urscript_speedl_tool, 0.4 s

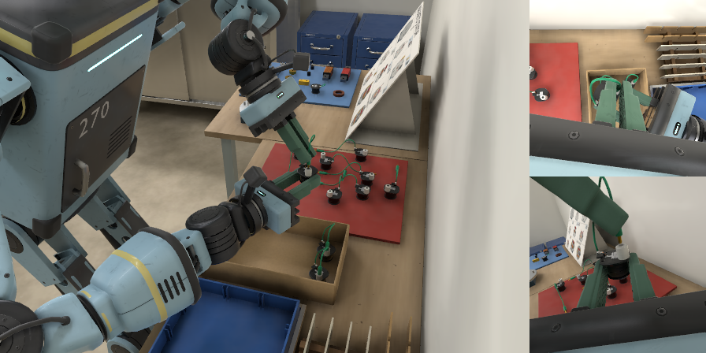R 57 484 645, 74 0 67, 67 -1 -74, 25. L 54 427 638, 53 78 -34, -54 1 -84, 6. Base. Camera 667, -2 60 80, 100 4 0

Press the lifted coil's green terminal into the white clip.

speedl(in_tool([0.000, 0.000, 0.000, 0.00, 0.00, 0.00]), a=5) # right
rq_move(254) # right
speedl(in_tool([-0.029, -0.001, 0.034, 0.00, 0.00, 0.00]), a=5) # left
rq_move(254) # left
set_base([0.000, 0.000, 0.000])
